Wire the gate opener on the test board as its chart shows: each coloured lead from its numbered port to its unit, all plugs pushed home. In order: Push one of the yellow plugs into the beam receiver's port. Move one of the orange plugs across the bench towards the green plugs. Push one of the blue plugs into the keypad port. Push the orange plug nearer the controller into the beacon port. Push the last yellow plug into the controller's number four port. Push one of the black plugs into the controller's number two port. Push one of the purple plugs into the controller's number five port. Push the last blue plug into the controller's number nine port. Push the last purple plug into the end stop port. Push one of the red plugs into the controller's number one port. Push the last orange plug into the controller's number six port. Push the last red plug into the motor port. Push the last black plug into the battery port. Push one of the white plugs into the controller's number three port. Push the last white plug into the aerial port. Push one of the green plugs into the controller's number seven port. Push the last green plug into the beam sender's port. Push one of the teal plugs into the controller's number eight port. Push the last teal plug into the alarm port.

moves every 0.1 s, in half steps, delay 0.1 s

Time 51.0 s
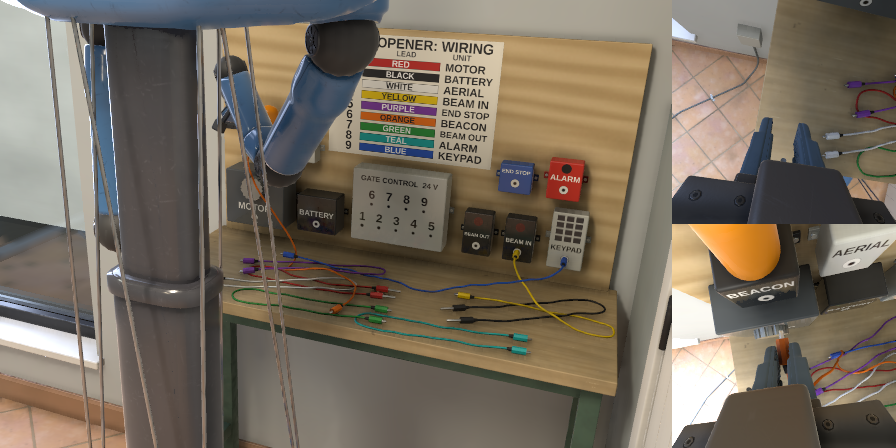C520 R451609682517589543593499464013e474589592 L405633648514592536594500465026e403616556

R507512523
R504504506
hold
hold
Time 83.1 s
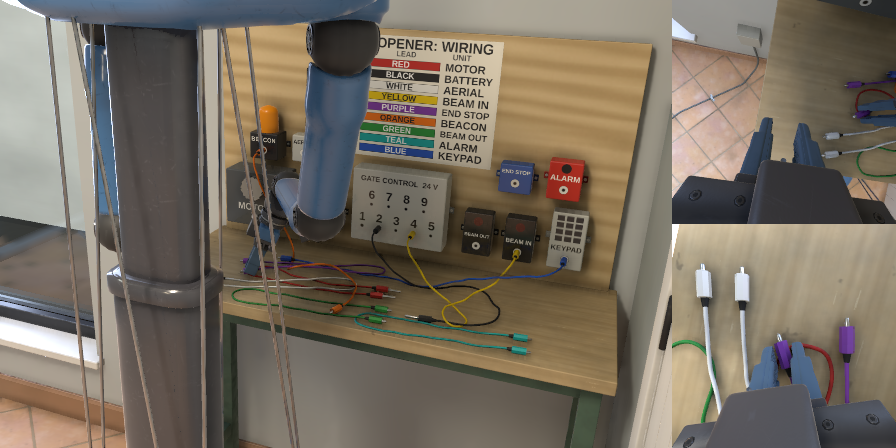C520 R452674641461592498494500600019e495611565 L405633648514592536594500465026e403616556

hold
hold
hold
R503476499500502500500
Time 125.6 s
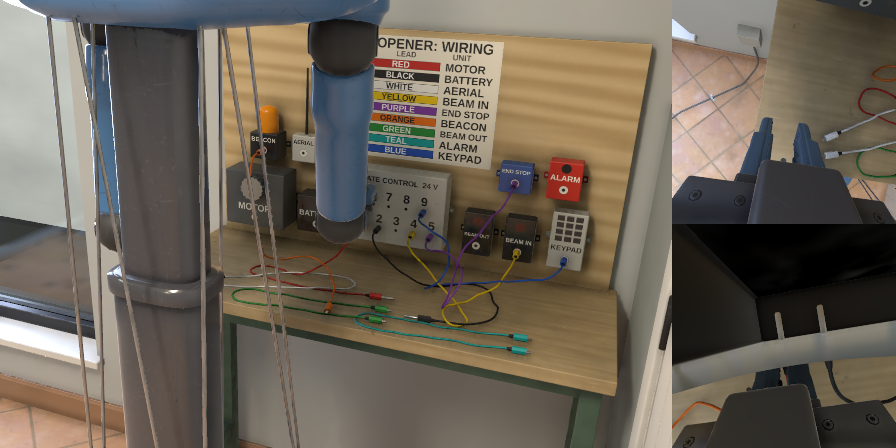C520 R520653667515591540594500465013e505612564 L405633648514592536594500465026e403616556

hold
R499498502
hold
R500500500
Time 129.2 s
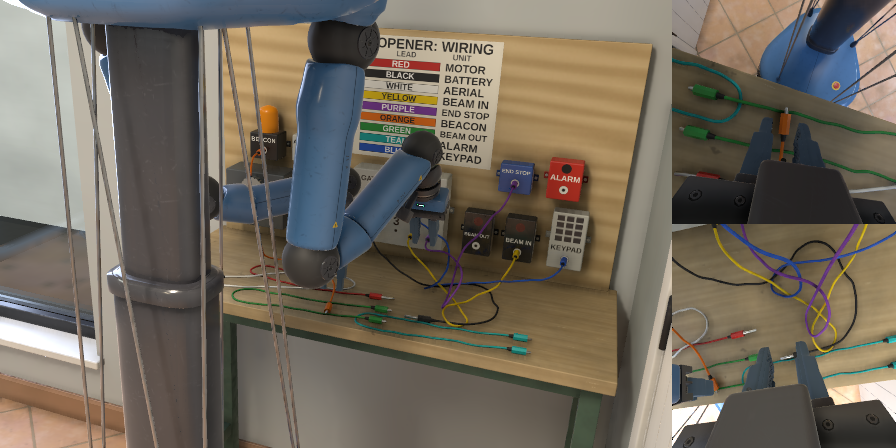C520 R551633594514592537594500465027e492616523 L502664595491592462403499522026e434610585

hold
hold
L497510501500496500500
L496522503500494500500
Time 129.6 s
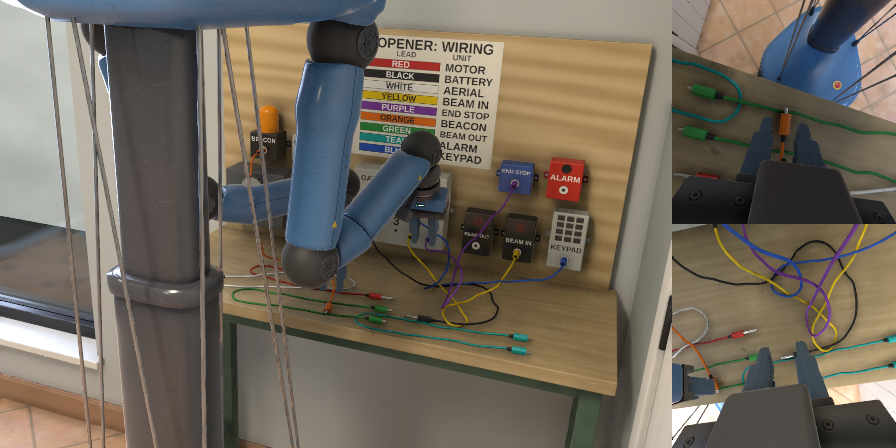C520 R551633594514592537594500465027e492616523 L502665595492592462402500521026e433610585

L495530502500494500500
L496532503500494500500
L497528501
L500522500
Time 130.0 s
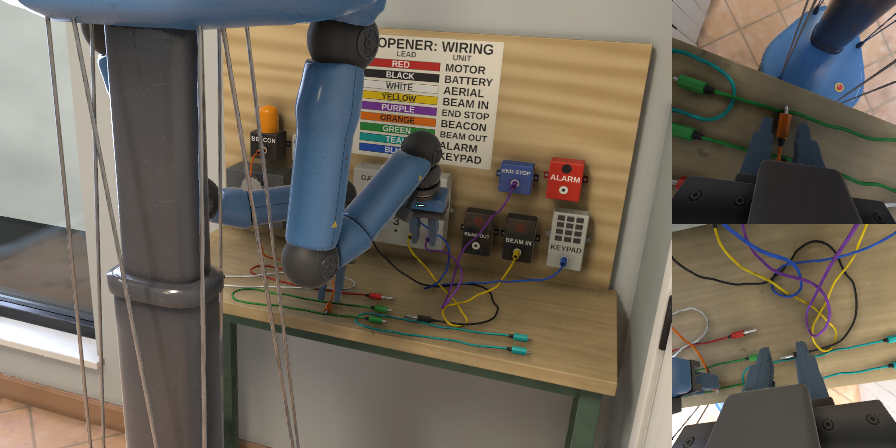C520 R550633594514592537594500465027e492616523 L501672595493592461402500518026e433611585

L500516500
L500510500
hold
hold
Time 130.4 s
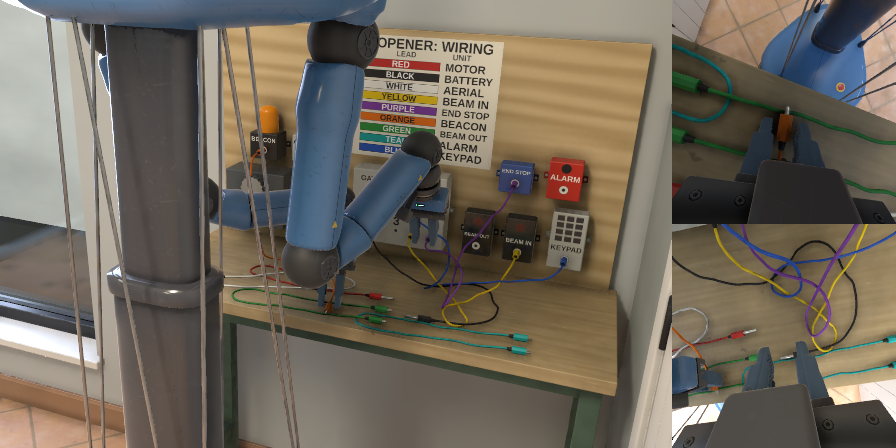C520 R551633594514592537594500465027e492616523 L501674595493592461402500518026e433611585

L500498500500500500474
hold
L500500500
hold
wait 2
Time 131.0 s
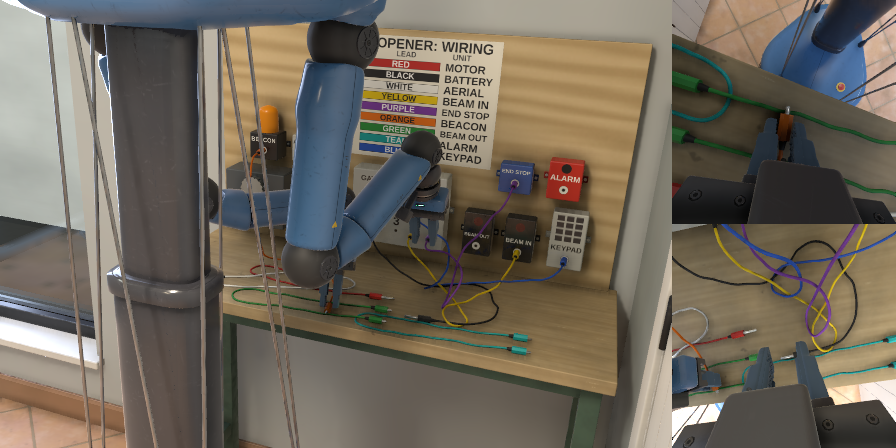C520 R551633594514592537594500465027e492616523 L501674595493592461402500518013e433610585

hold
hold
L500478500500498500500
L502454501500492500500
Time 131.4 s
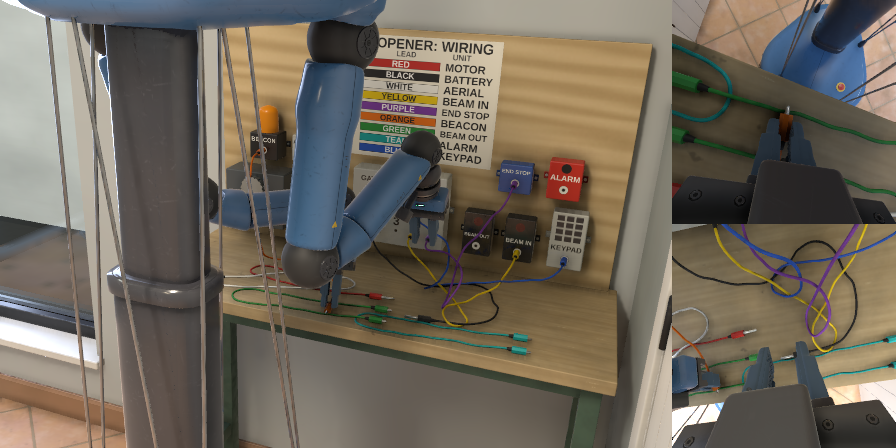C520 R551633594514592537594500465027e492616523 L501673595493592461401500517013e432611585

L503442504500476500500
L506438505500458500500
L509438509497444501500
L510438511496438500500
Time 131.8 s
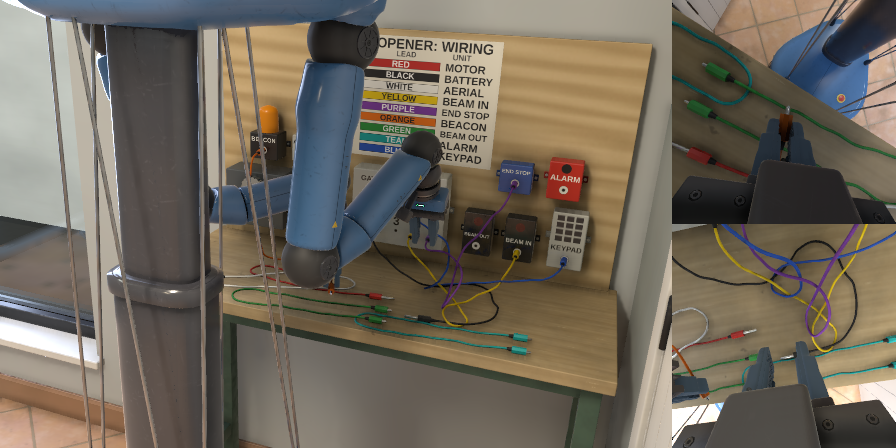C520 R551633594514592537594500465027e492616523 L502659597505592461401500488013e428612584

L512442517496436498500
L513446519498436499500
L513448524498436499500
L512452526498436499500
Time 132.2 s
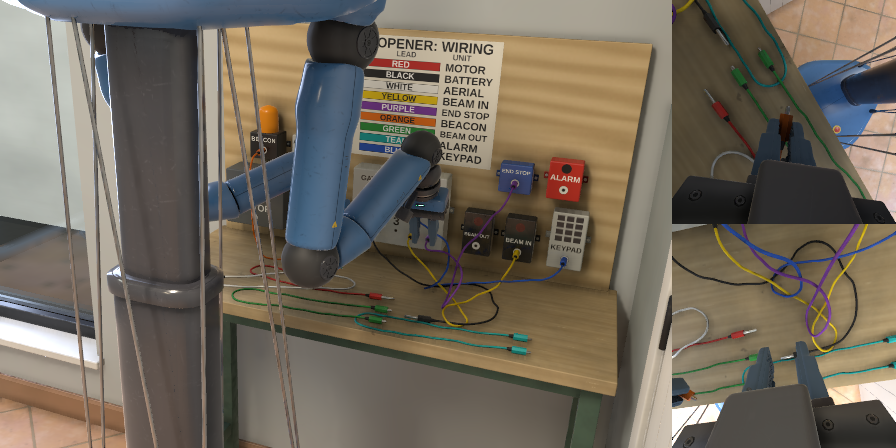C520 R551633594514592537594500465027e492616523 L505647601524591467418500442013e423614583

L514456531498436499500
L515460534498436499500
L514462536498436499500
L514464540499436497500
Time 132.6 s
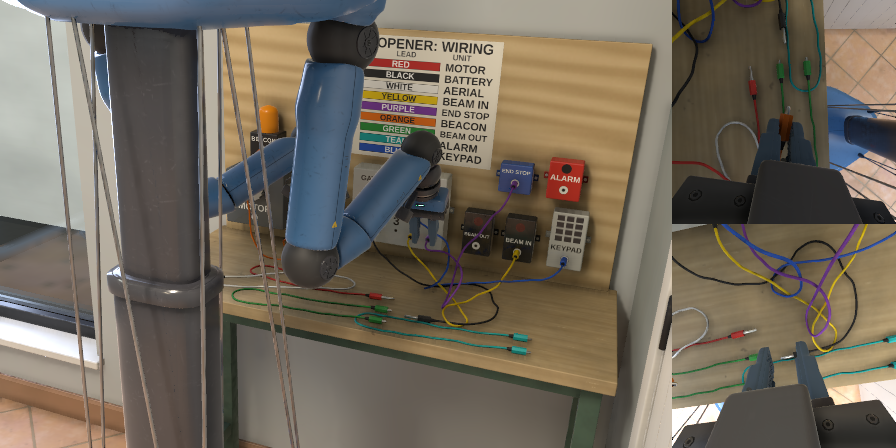C520 R551633594514592537594500465027e492616523 L508638608538591481455500411013e422614583

L514468544499436497500
L515472547499436497500
L515476547501436498500
L514480549501436498500
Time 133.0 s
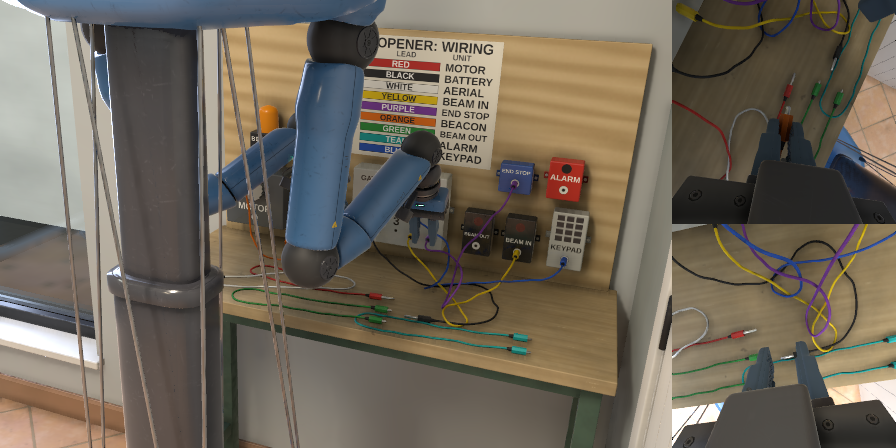C520 R550633594514592537594500465027e492616523 L511632619544590501503500400013e423614583

L514484553501436498500
L513488555501436498500
L513492555502436496500
L514496558502436496500
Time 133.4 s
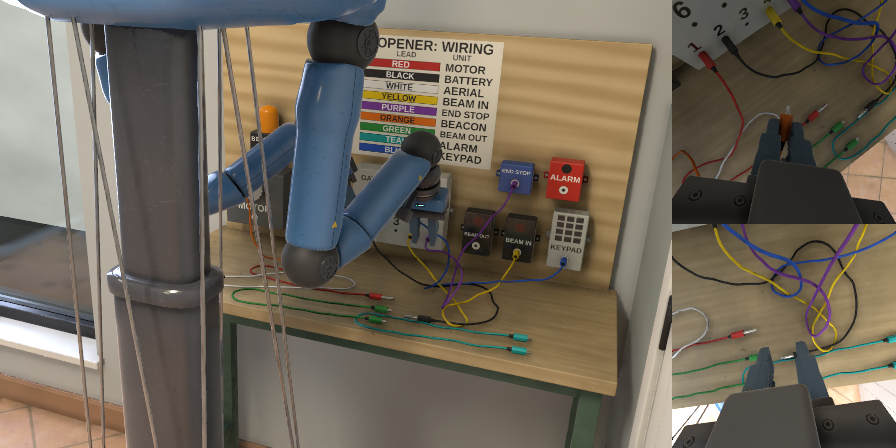C520 R551633594514592537594500465027e492616523 L515629631540589522550500413013e428612585

L514504560503436499500
L515510561503436499500
L515516561503438499500
L515520561501444498500
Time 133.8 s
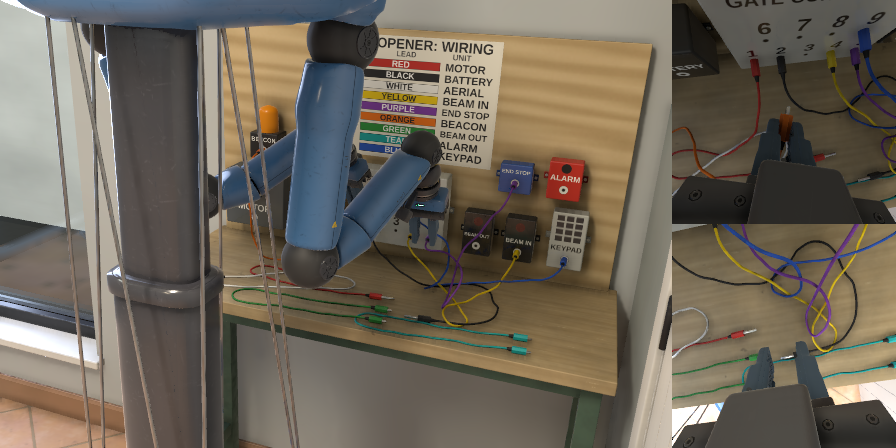C520 R551633594514592537594500465027e492616523 L518631644525588540585500447013e436608588

L516524559501462498500
L518526555500480500500
L517524548500492500500
L511518536
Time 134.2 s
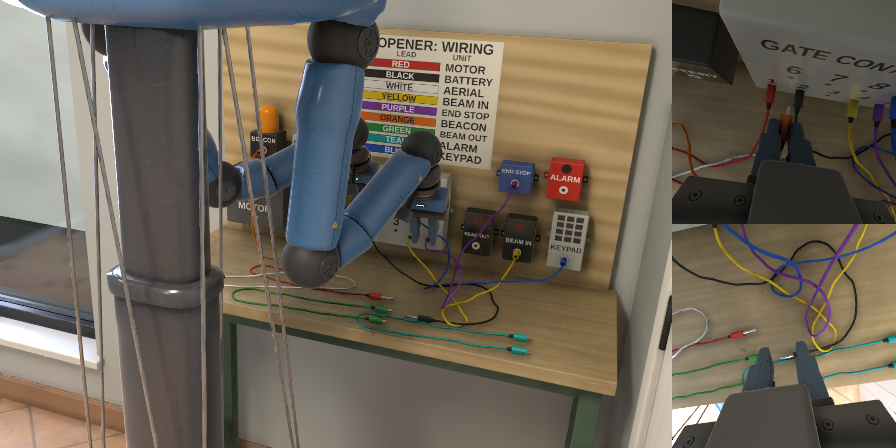C520 R551633594514592537594500465027e492616523 L522637656517588544593500464013e444604594

L507510519
hold
hold
hold
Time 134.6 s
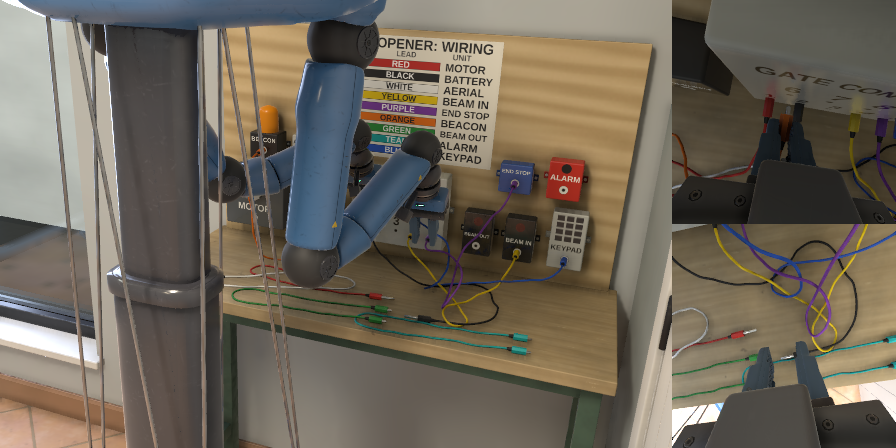C520 R551633594514592537594500465027e492616523 L523638659517588544593500464013e444603595

L501500507503498499500
L505502513505498498500
L505502513
L503500512
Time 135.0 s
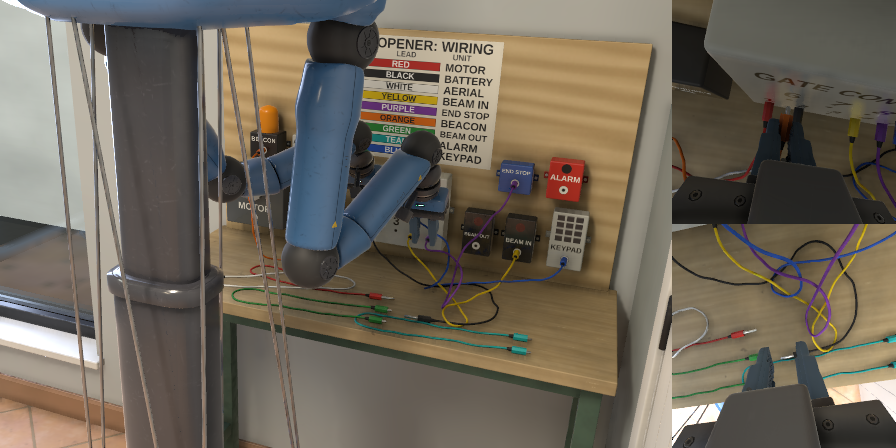C520 R551633594514592537594500465027e492616523 L524638661517587546594500465013e445603595

L504498511
L504498511
L506500512
L506500514
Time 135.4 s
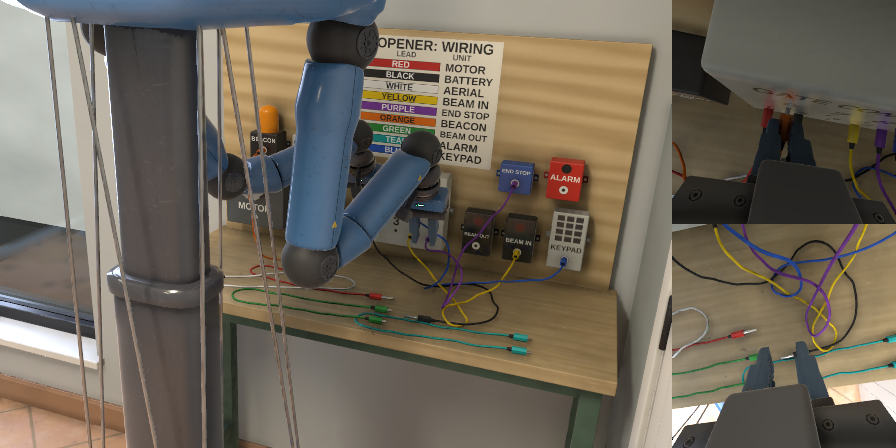C520 R550633594514592537594500465027e492616523 L524638663517587546594500465013e446601597

L507500517
L508500520
L508500521
L508500521
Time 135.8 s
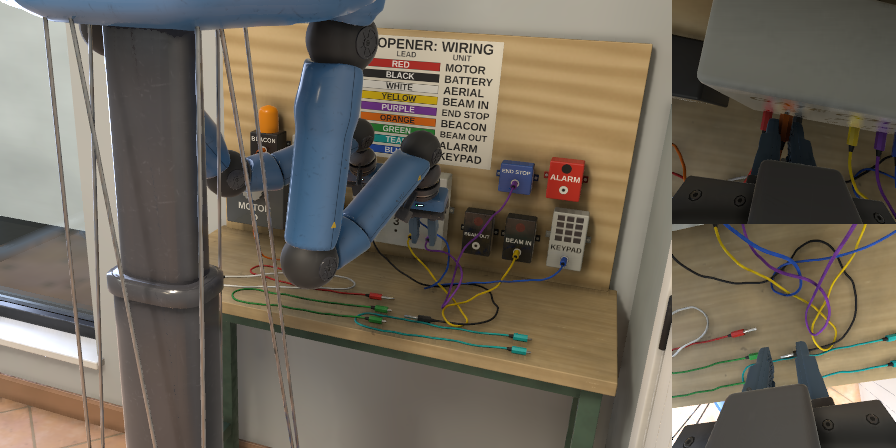C520 R550633593514592537594500465027e492616522 L525638664517588545594500465013e447600598

L507500517
hold
hold
hold
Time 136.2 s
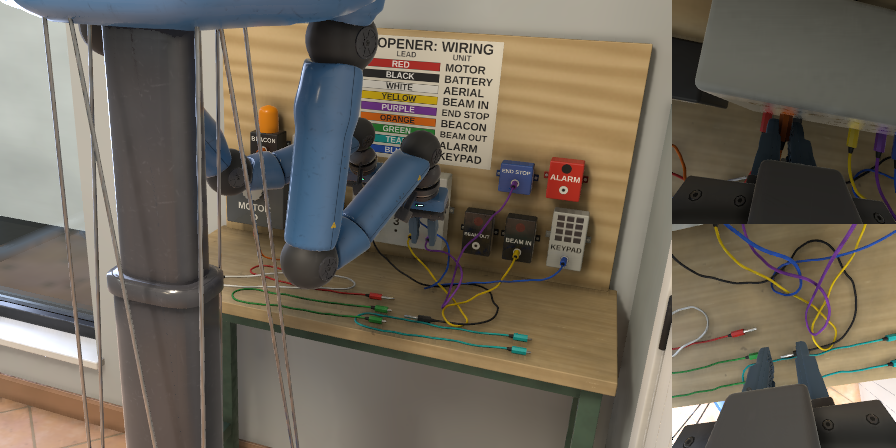C520 R550633593514592537594500465027e492616522 L525638664517588545594500465013e448600598

L508500521
L508500524
hold
hold
hold
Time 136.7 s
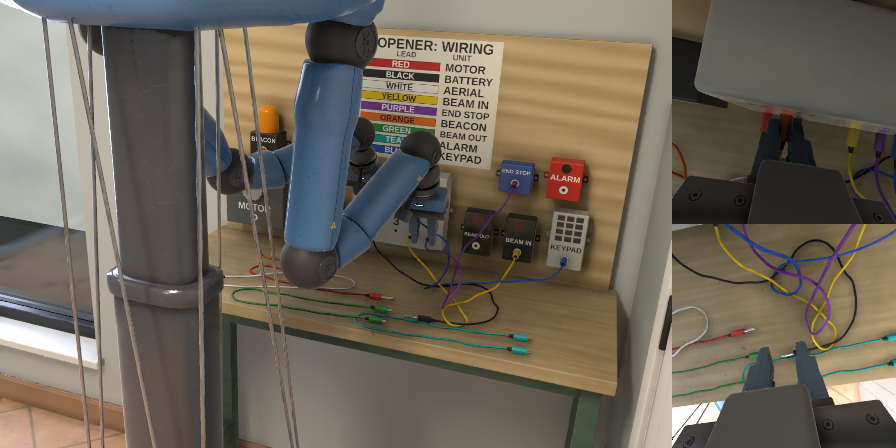C520 R550633593514592537594500465027e492616522 L525638664516588544594500465013e448599599

L505500513
L499502502
L497502496
L496500494
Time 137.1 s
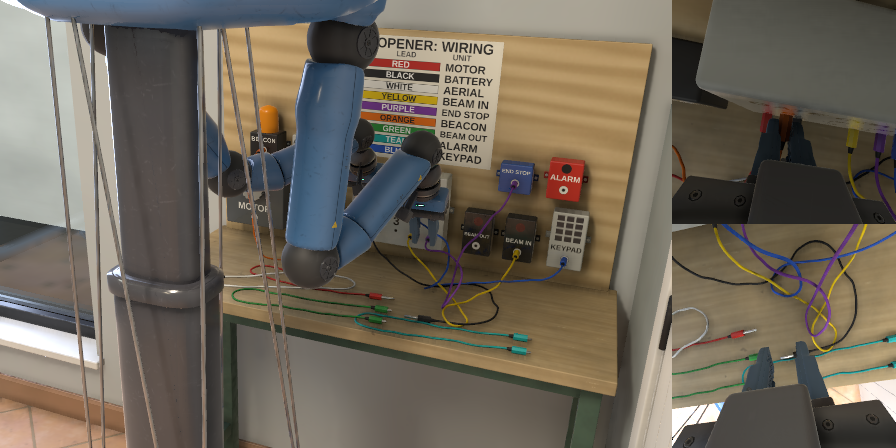C520 R551633594514592537594500465027e492616523 L525638664518587546594500465013e446601597

hold
hold
L499500497
L498500499499498502511
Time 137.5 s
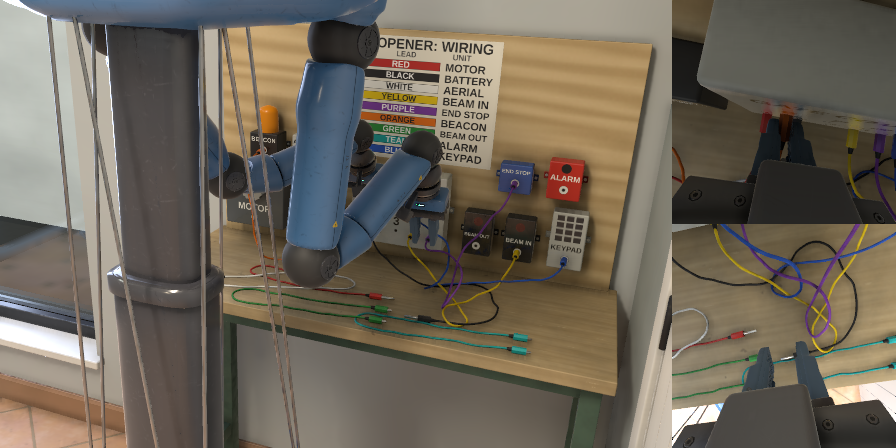C520 R551633594514592537594500465027e492616523 L525638664518587547594500465013e446601597

L498500499
L498500499
hold
L497496496
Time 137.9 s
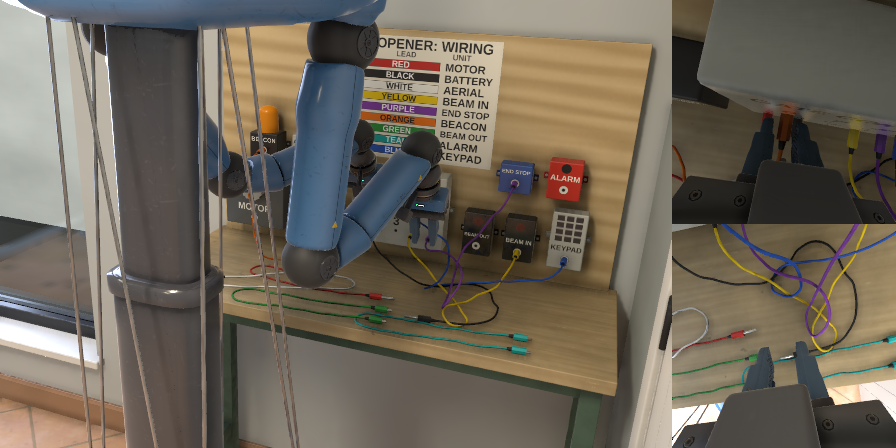C520 R551633594514592537594500465027e492616523 L525638664517587546594500465024e447601597

L493482481
L487468463500502500500
L481456442500510500500
L477452427500522500503
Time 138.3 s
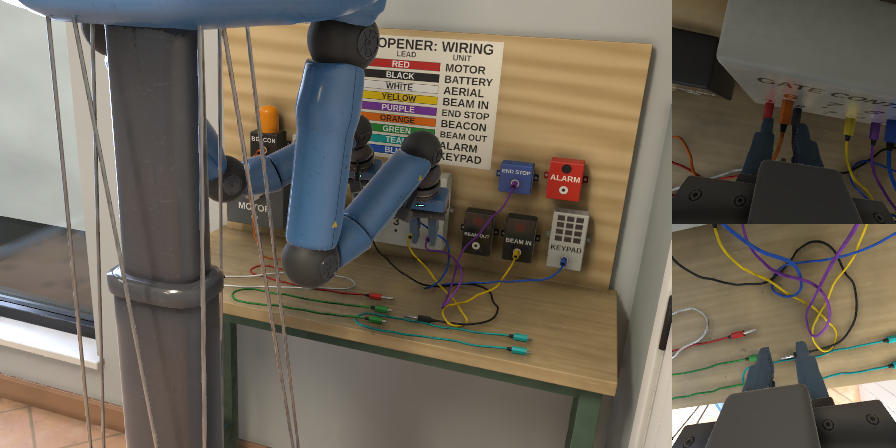C520 R551633594514592537594500465027e492616523 L522632656519587546593500462024e443604593

L476456411500540500500
L480468399500556500500
L488488396503566499500
L498506402501568498500
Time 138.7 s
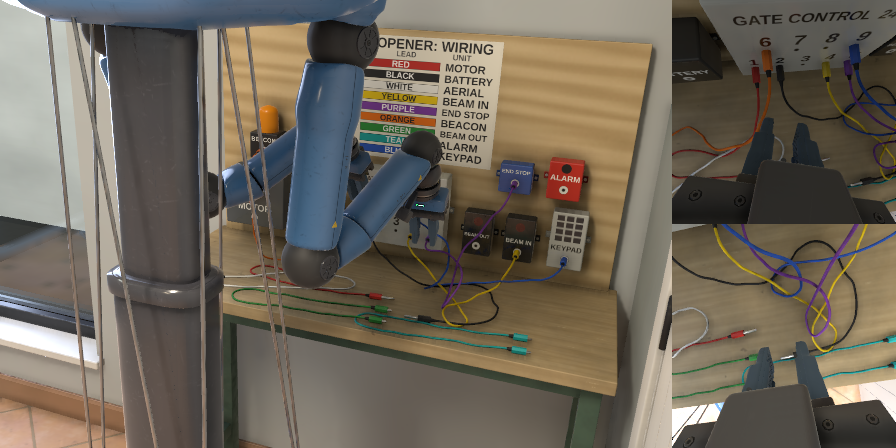C520 R550633594514592537594500465027e492616523 L518625635535586536571500430027e432611585

L515526409500568500500
L527544420501570498500
L530564437501570498500
L530578452499568497500
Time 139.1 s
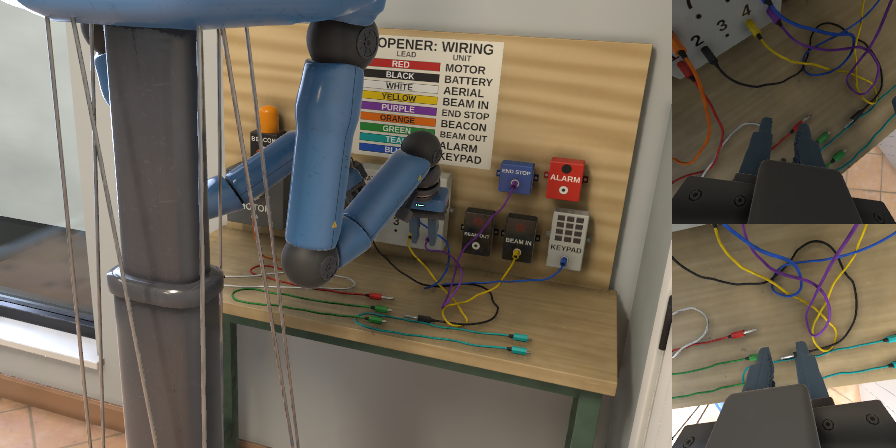C520 R551633594514592537594500465027e492616523 L522634618549586515527501404027e425614581

L527586466499566497500
L520592476499562497500
L511586485499552497500
L506578492498542499500
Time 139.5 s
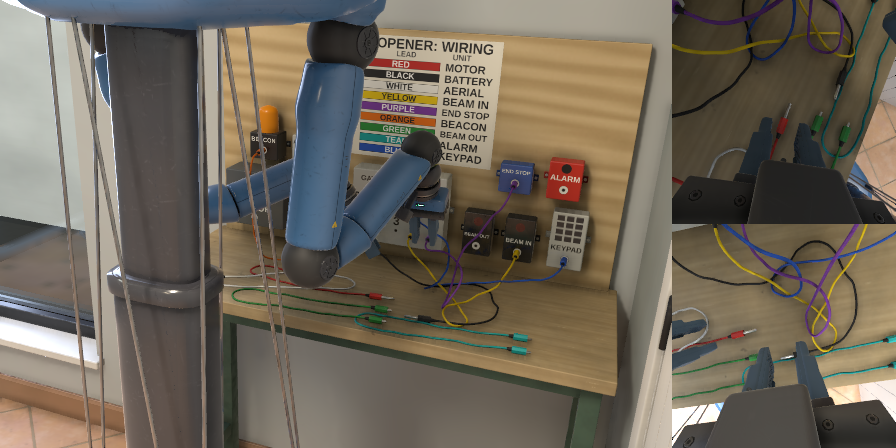C520 R551633594514592537594500465027e492616523 L527653612552585491482500402027e425613583

L503564495500526500500
L499548497500512500500
L500524500
L500506500
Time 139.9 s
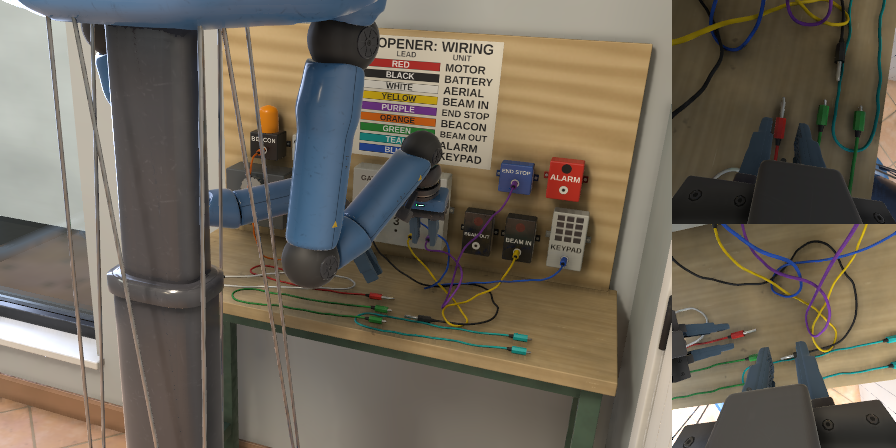C520 R551633594514592537594500465027e492616523 L527664612550585484469500405027e427613584

hold
hold
L499512502500498500500
L501524503500496500500
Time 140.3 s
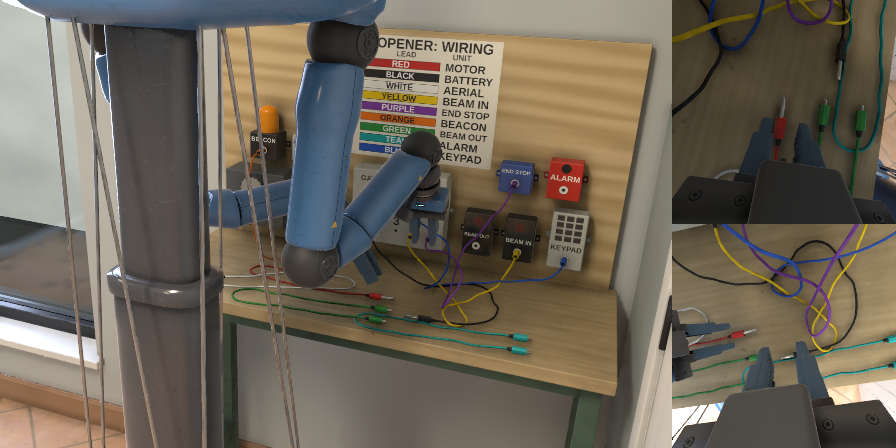C520 R551633594514592537594500465027e492616523 L527665612550585484470500405027e427613584

L501530503500496500500
L499532502501496498500
L500530500
L500524500
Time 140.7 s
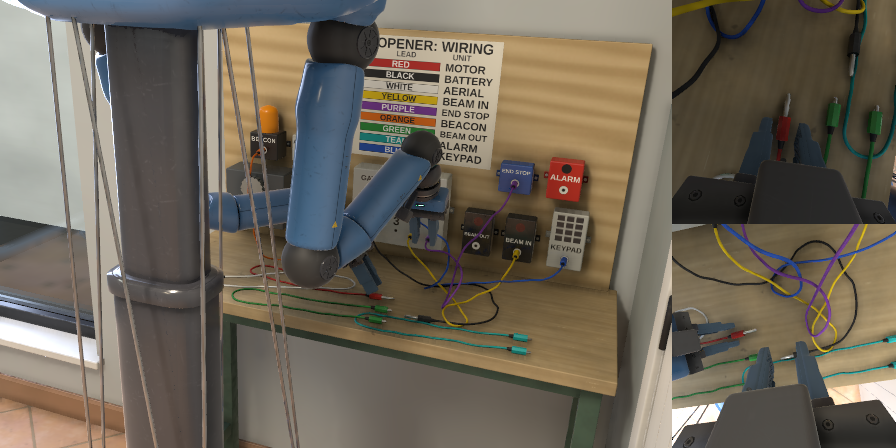C520 R551633594514592537594500465027e492616523 L527672612551585485473500404027e426613584

L500516500
L500510500
hold
hold
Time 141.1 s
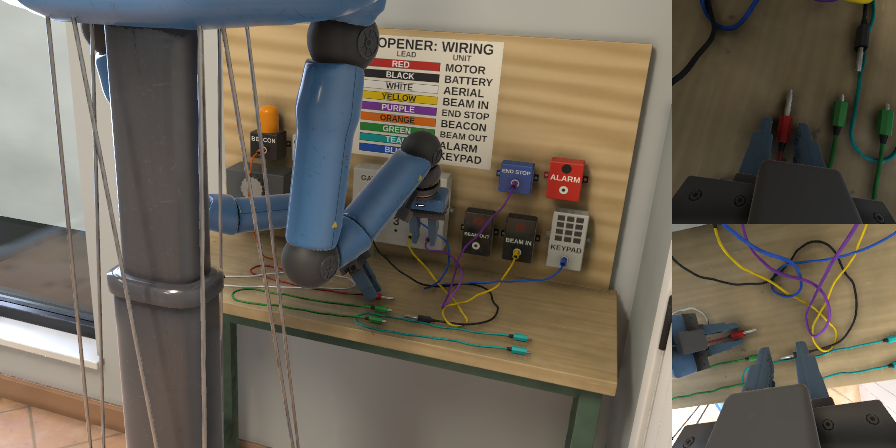C520 R551633594514592537594500465027e492616523 L527675612551585486472500404027e427613584

L498498499500500500473
L498500499
L500500500
hold
hold
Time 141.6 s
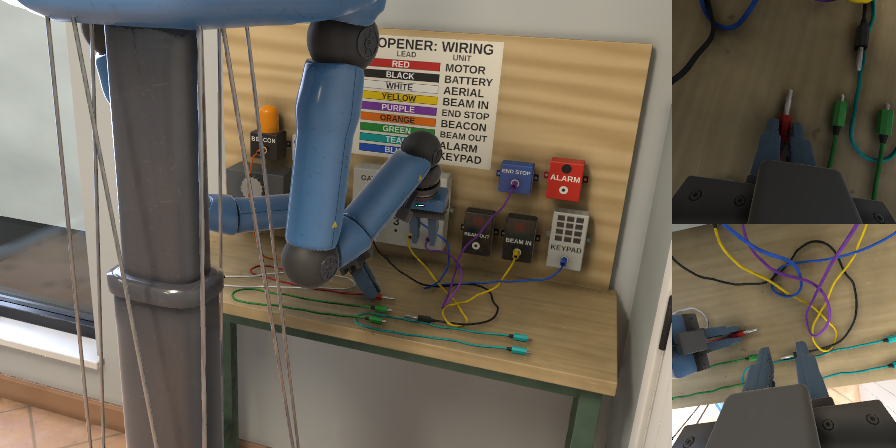C520 R551633594514592537594500465027e492616523 L527675612551585486472500404013e427613584

hold
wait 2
L506476501500498500500
L512450503499496502500
L512430508496490503500
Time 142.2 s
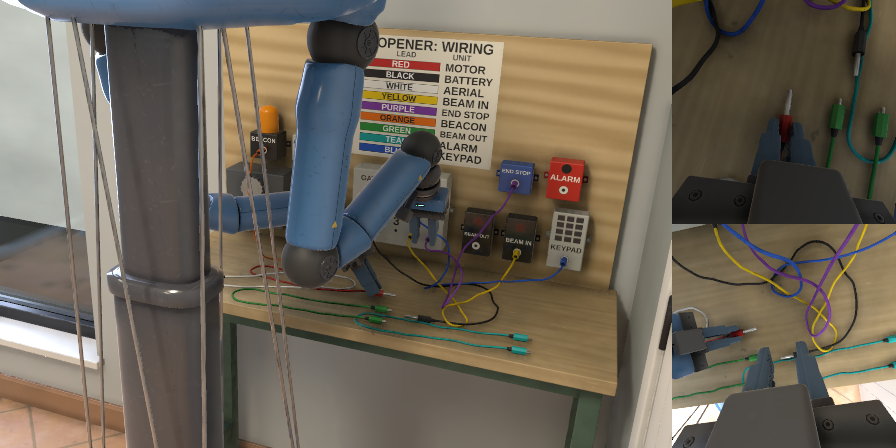C520 R550633594514592537594500465027e492616523 L528669612551585486474500403013e427612584

L509418513493482501500
L492410525491476500500
L471410537490472502500
L444426547488468501500
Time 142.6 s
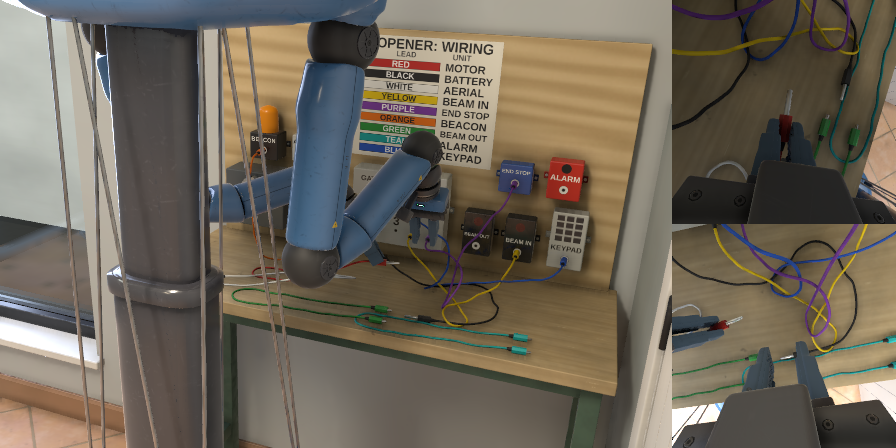C520 R551633594514592537594500465027e492616523 L527650618552585490491494401013e427613585

L422446551487464500500
L407466551485464499500
L400480547486462498500
L396490541487460498500
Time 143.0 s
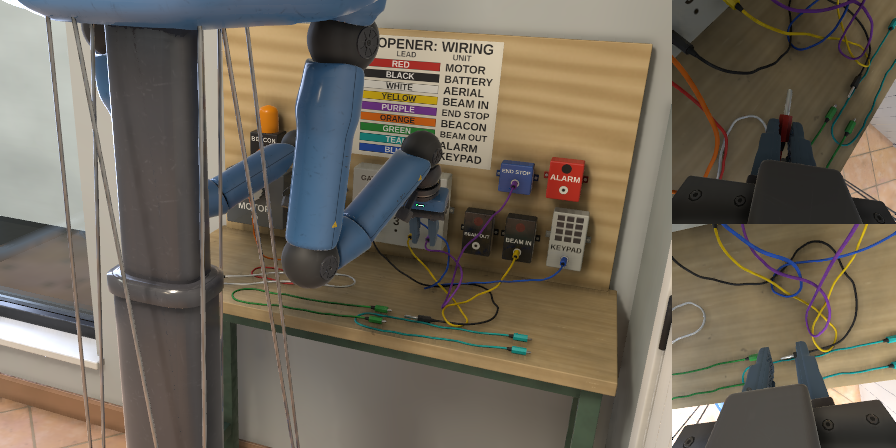C520 R551633594514592537594500465027e492616523 L507641629555583496519483403013e416615583

L394496536487460498500
L393502533487460496500
L391506532487460494500
L391508532487460494500
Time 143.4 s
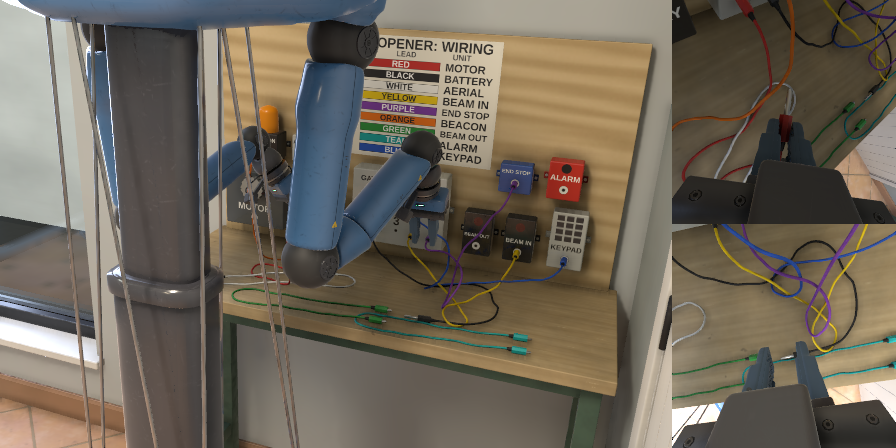C520 R551633594514592537594500465027e492616523 L484640636558581505546473415013e403617573

L392510530488460492500
L390512530488460492500
L391512532491460491500
L393514538491462491500
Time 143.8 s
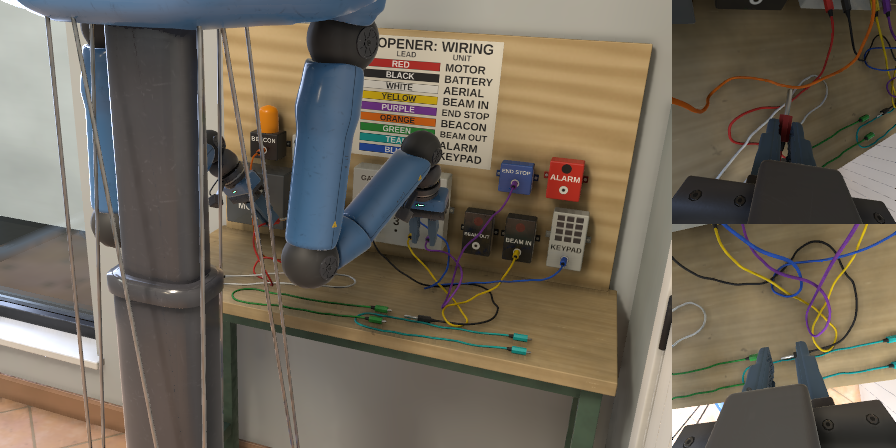C520 R550633594514592537594500465027e492616523 L460642643560578516566462435013e398616562

L395518543493464492500
L405524554493464492500
L418528569494466490500
L453532584495470491500
